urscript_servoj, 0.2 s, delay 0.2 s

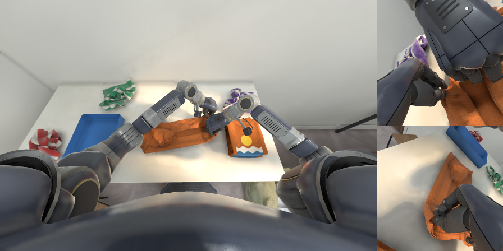R joints 62 51 -95 99 84 -75 -66, 368 -124 65, 0 0 -100, -17 99 0, 0, tips 14 39 125, 21 51 126, 5 51 125, -12 47 122, -28 49 110. L joints 2 44 -54 71 55 -67 -35, 474 -108 66, 0 0 -100, -17 99 0, 0, tips 14 -43 124, 22 -54 127, 3 -53 125, -13 -47 121, -28 -49 109. Torso joints 619. Base. Head 0 62. Camera 98 -1 661, 47 0 -88, 0 -100 0
servoj([1.0867, 0.8924, -1.6560, 1.7222, 1.4669, -1.3107, -1.1516]) # right
rq_move(255) # right
set_thumb([0.014, 0.039, 0.125]) # right
set_index([0.021, 0.051, 0.126]) # right
set_middle([0.005, 0.051, 0.125]) # right
set_ring([-0.012, 0.047, 0.122]) # right
set_little([-0.028, 0.049, 0.110]) # right
servoj([0.0411, 0.7688, -0.9462, 1.2314, 0.9572, -1.1687, -0.6074]) # left
rq_move(255) # left
set_thumb([0.014, -0.043, 0.124]) # left
set_index([0.022, -0.054, 0.127]) # left
set_middle([0.003, -0.053, 0.125]) # left
set_ring([-0.013, -0.047, 0.121]) # left
set_little([-0.028, -0.049, 0.109]) # left
set_torso([0.619])
set_base([0.000, 0.000, 0.0000])
set_head([-0.0009, 1.0808])

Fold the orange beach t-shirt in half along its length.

servoj([1.0427, 0.9147, -1.6367, 1.7668, 1.4438, -1.3169, -1.0662]) # right
set_thumb([0.020, 0.079, 0.104]) # right
set_index([0.019, 0.028, 0.115]) # right
set_middle([0.005, 0.040, 0.119]) # right
set_little([-0.028, 0.050, 0.109]) # right
servoj([0.1019, 0.7541, -0.9588, 1.3017, 0.9761, -1.1854, -0.6120]) # left
set_thumb([0.021, -0.079, 0.104]) # left
set_index([0.019, -0.029, 0.115]) # left
set_middle([0.005, -0.043, 0.120]) # left
set_little([-0.027, -0.049, 0.109]) # left
